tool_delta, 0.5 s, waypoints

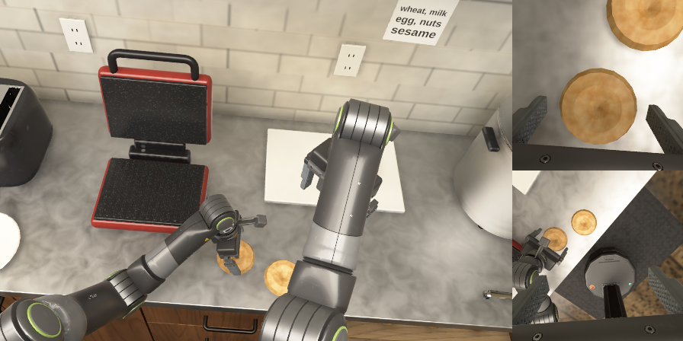R 183 671 410, 0 100 0, 67 0 -74, 110. L 34 1089 514, 25 97 3, -4 4 -100, 110. Camera 1137, 6 81 58, 100 -8 0

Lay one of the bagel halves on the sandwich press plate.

R500500500 L490502534496483500500
